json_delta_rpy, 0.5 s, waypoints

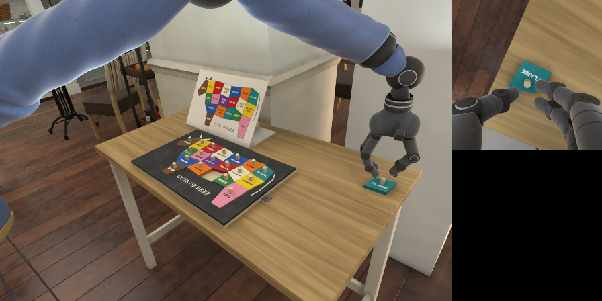R 160 -1198 57, 0 -1 -100, 45 89 -1, 24, tips 0 -24 176, 15 22 179, -15 22 178. Base. Camera -459 -751 529, 87 -2 -49, -8 -99 -10

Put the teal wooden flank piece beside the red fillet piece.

{"arm": {"position": {"x": 0.6, "y": 0.2, "z": -5.8}, "grip": 0.09, "thumb": {"thumb_x": 0.0, "thumb_y": 4.0, "thumb_z": 0.0}, "index": {"index_x": 0.0, "index_y": -6.0, "index_z": -1.0}, "middle": {"middle_x": 0.0, "middle_y": -5.0, "middle_z": 0.0}}}
